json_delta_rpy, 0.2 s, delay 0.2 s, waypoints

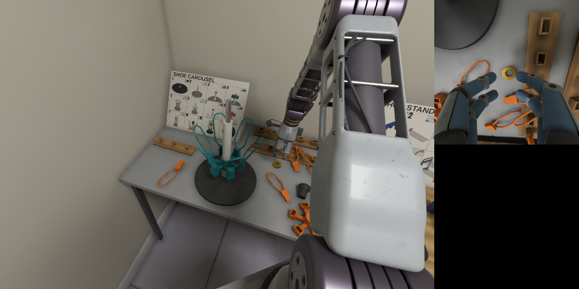R 753 -299 56, -2 8 -100, 79 -61 -6, 33, tips 19 -25 146, 18 24 147, -18 25 147, -18 -24 147. Base. Head -19 44. Camera 252 163 698, 68 -23 -69, -32 -95 0

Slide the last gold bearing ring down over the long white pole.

{"arm": {"position": {"x": 0.3, "y": -4.7, "z": -26.0}, "rotation": {"roll": -4.2, "pitch": -1.1, "yaw": -0.7}, "thumb": {"thumb_x": 0.0, "thumb_y": -0.1, "thumb_z": 0.0}, "index": {"index_x": 0.0, "index_y": 0.3, "index_z": 0.1}, "middle": {"middle_x": 0.0, "middle_y": -0.4, "middle_z": 0.1}, "ring": {"ring_x": 0.0, "ring_y": 0.0, "ring_z": -0.1}}, "base": {"forward": -0.1, "left": -0.1, "turn_left": 0.0}, "head": {"pan": -0.4, "tilt": 0.0}}
